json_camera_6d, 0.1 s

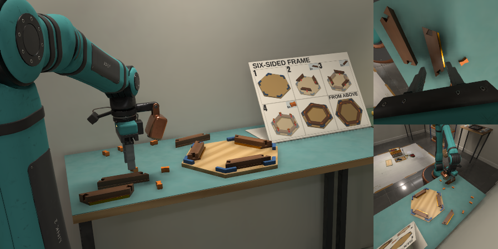R -158 103 1155, 7 96 26, -29 -23 93, 50. Camera 455, -6 -96 -26
{"arm": {"position": [-0.158, 0.103, 1.155], "rotation": [-0.956, 0.138, -0.259, -0.285, -0.232, 0.930], "gripper": 0.050}}

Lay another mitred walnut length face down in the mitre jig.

{"arm": {"position": [-0.182, 0.116, 1.155], "rotation": [-0.957, 0.130, -0.261, -0.285, -0.234, 0.930], "gripper": 0.050}}
